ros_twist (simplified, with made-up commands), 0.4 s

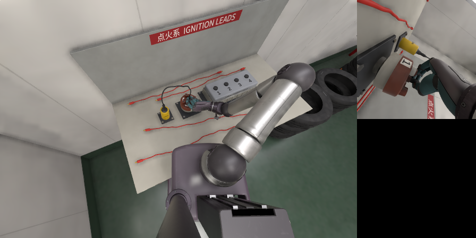R 479 73 123, 82 56 -14, -56 83 4, 7, tips 11 35 123, 23 56 124, 6 58 125, -10 43 56, -22 42 51. Base. Camera 3 152 836, 43 -1 -90, -2 -100 0

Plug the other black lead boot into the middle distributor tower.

twist: {linear: {x: 0.001, y: 0.001, z: 0.004}, angular: {x: 0.00, y: 0.00, z: 0.00}}
gripper: {position: 0.000}
thumb: {thumb_x: 0.000, thumb_y: 0.000, thumb_z: 0.000}
index: {index_x: 0.000, index_y: 0.000, index_z: 0.000}
middle: {middle_x: 0.001, middle_y: 0.005, middle_z: 0.005}
ring: {ring_x: 0.000, ring_y: 0.000, ring_z: 0.000}
little: {little_x: 0.000, little_y: 0.000, little_z: 0.000}
cmd_vel: {linear: {x: 0.000, y: 0.000}, angular: {z: 0.000}}
